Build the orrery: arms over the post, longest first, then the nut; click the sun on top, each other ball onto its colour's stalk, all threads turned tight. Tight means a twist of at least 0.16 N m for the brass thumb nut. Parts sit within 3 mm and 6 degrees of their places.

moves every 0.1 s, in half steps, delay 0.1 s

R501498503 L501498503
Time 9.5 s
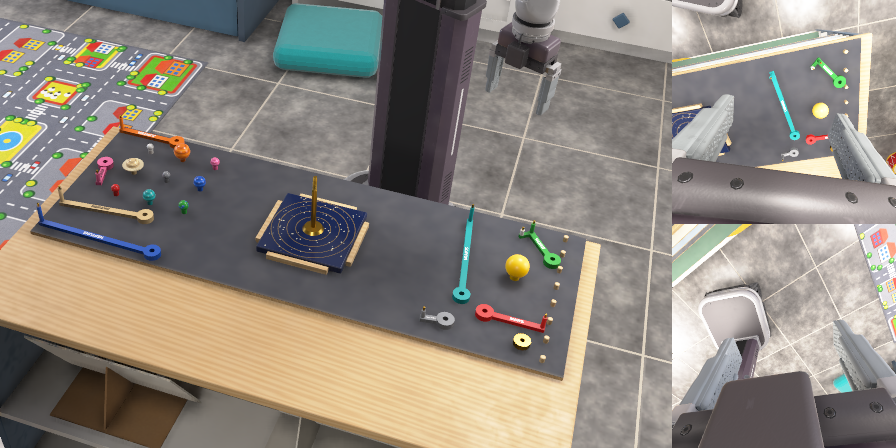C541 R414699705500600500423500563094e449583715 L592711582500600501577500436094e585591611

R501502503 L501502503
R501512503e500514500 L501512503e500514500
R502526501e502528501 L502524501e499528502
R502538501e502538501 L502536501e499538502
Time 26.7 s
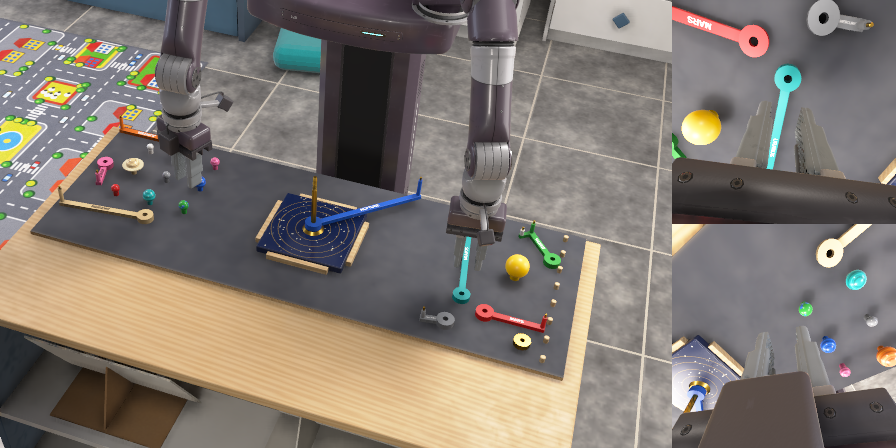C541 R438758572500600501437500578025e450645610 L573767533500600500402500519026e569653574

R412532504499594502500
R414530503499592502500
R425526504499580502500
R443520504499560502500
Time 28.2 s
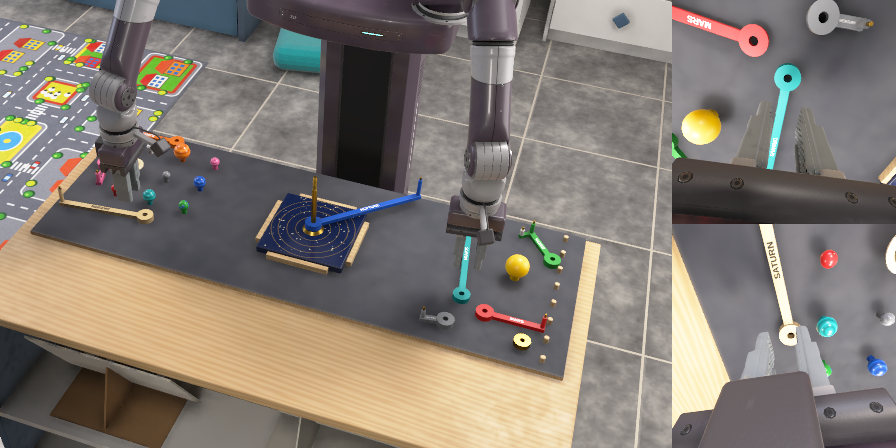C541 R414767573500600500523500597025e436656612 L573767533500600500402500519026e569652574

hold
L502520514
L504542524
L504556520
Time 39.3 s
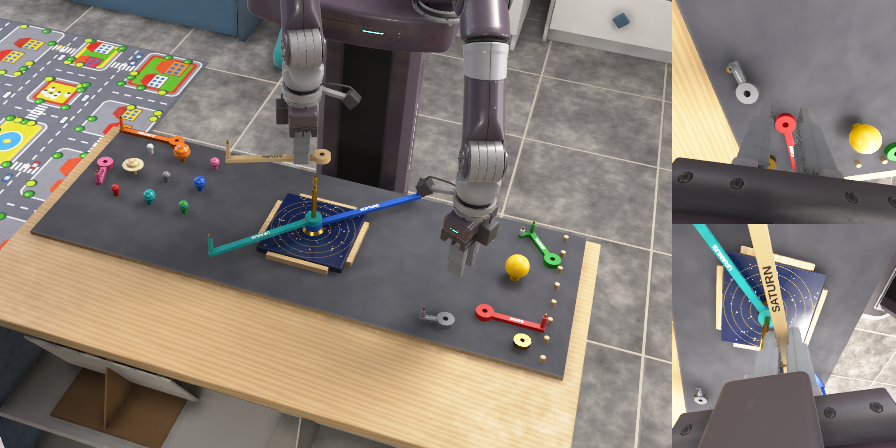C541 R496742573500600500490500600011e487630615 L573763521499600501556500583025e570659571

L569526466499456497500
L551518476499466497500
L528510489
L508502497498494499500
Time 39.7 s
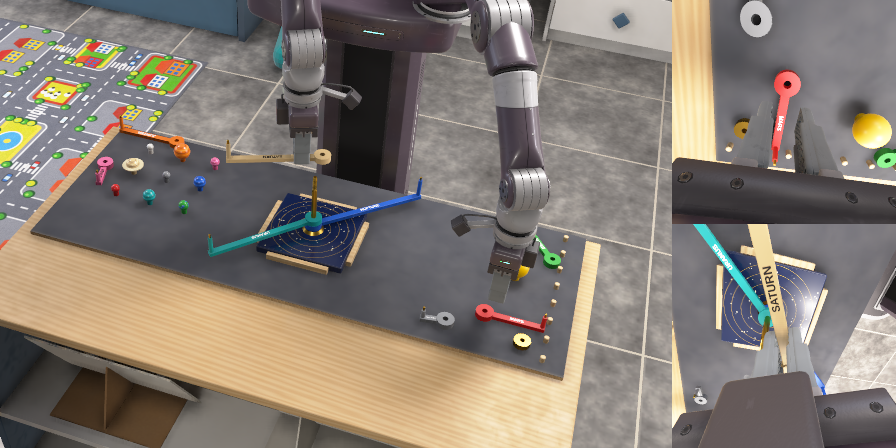C541 R496742573500600501490499600011e487630614 L586768515499600501529499596025e577669570

hold
L499498502498500499500
hold
hold
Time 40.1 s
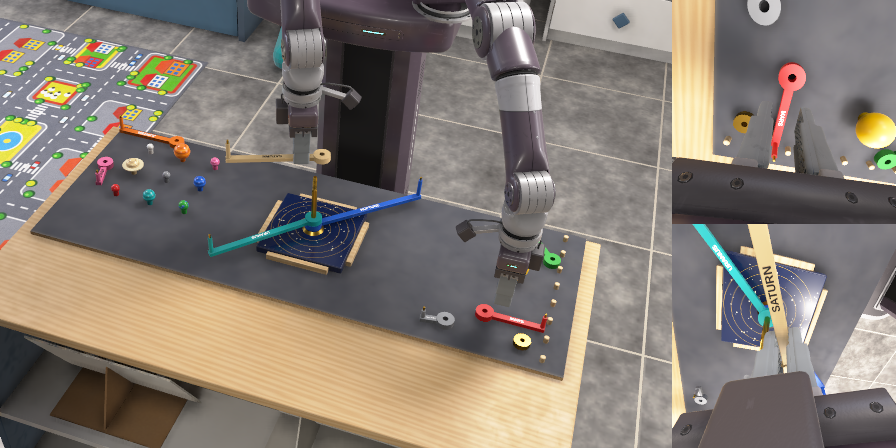C541 R496742573500600501490499600011e487630614 L587768514500600500528500596025e577670570

hold
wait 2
R496498503 L495496502
hold
hold
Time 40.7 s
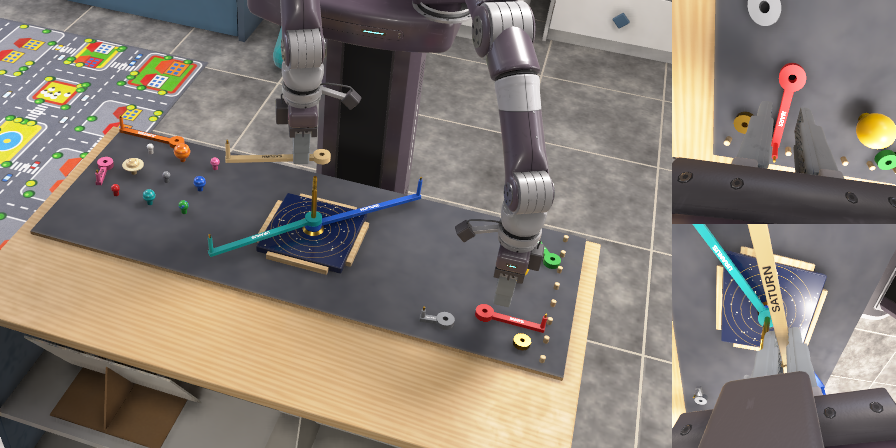C541 R496742573500600501490499600011e487630614 L586768514500600500528500596025e576669570

hold
R491504478
R483510456
R485516462
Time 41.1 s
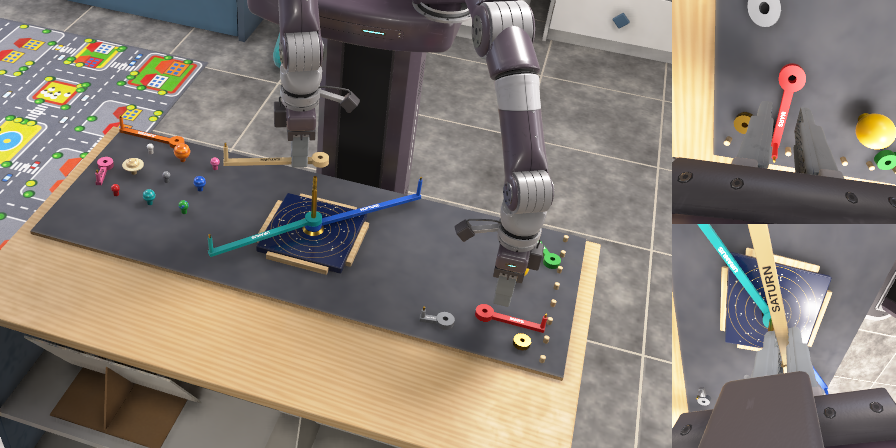C541 R494743568500600501490499600011e486633612 L586768514500600500528500596025e576669570

R492522480
R496528494
R497534501
R498542504
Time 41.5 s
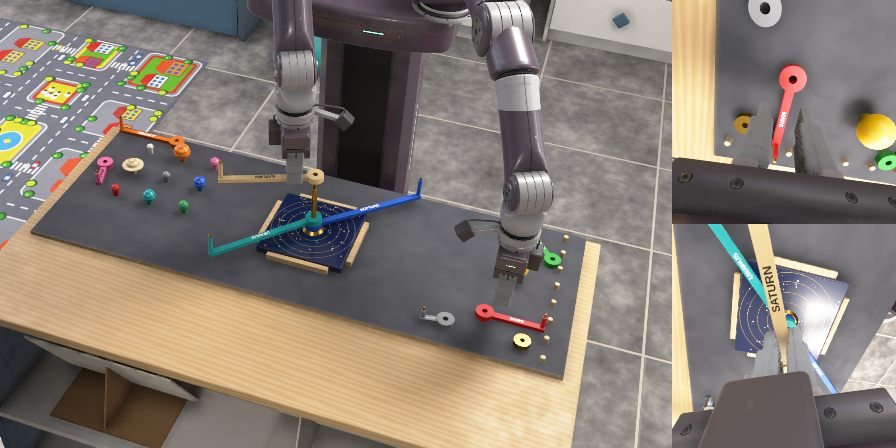C541 R493750565500600501490499600011e485639608 L586768514500600500528500596025e576669570

R499550502
R499564502
R498574504
R498568504
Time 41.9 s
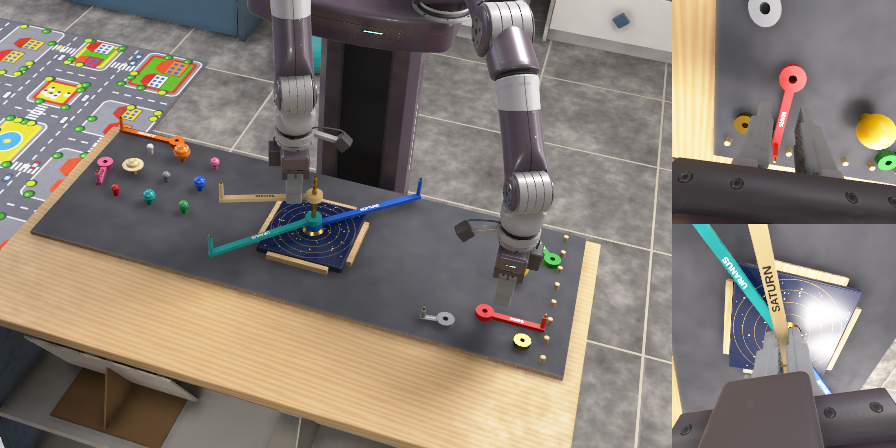C541 R493763565500600501490499600011e486649604 L586768514500600500528500596025e576669570

R498554504
R498530504
hold
hold
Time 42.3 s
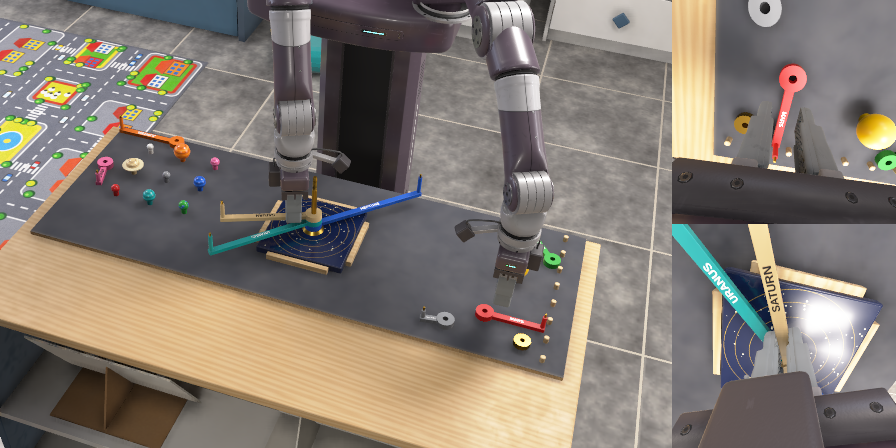C541 R493771565500600500490500600011e486656603 L586768514500600500528500596025e576669570

hold
hold
R498500504500500500511
hold
hold
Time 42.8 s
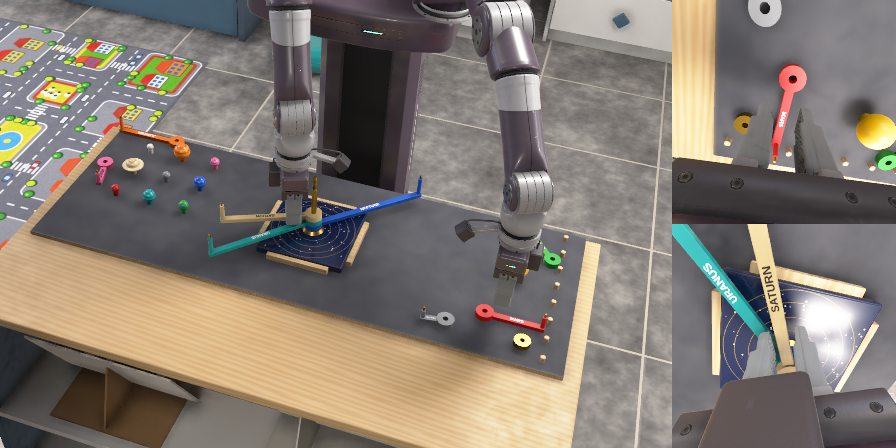C541 R493771565500600501491499600022e486656603 L586768514500600500528500596025e576669570

hold
R497482505
R490454511499504502500
R474444527500508500500
R450452554500510500500
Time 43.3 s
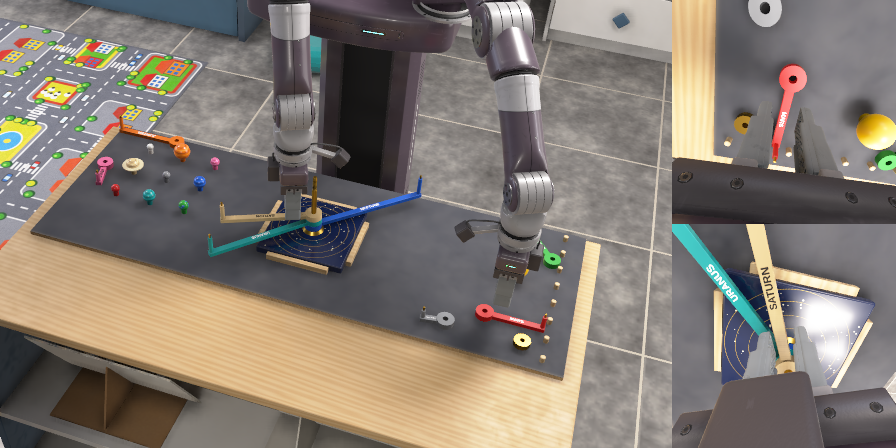C541 R491765566500600500492500600022e485648605 L586768514500600500528500596025e576669570

R433468570500512500500
R428486576500512500500
R425498579500512500503
R424504581502512501500
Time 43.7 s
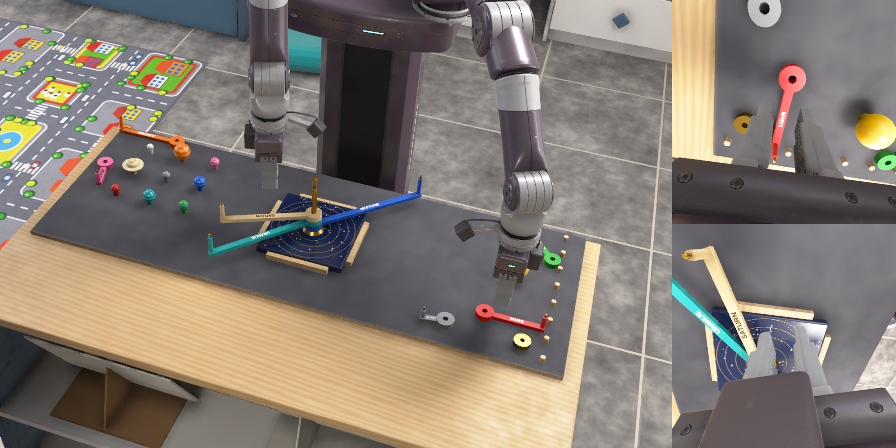C541 R477760581500600499501501600022e475638610 L586768514500600500528500596025e576669570

R425506577502512501500
R425508579502512501500
R426510580500512500500
R426510580499514502500
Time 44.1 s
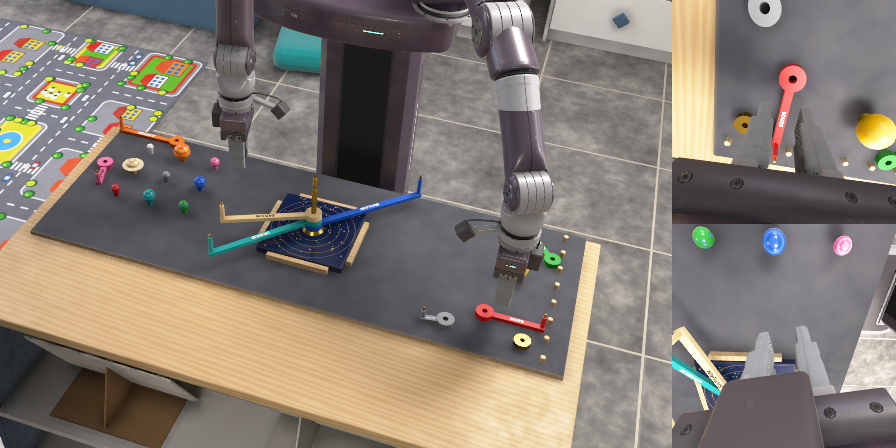C541 R461762597500600500510500600025e462637615 L586768514500600500528500596025e576669570

R425510579501514503500
R426510580502512501500
R426510580500512500500
R425510577500512500500
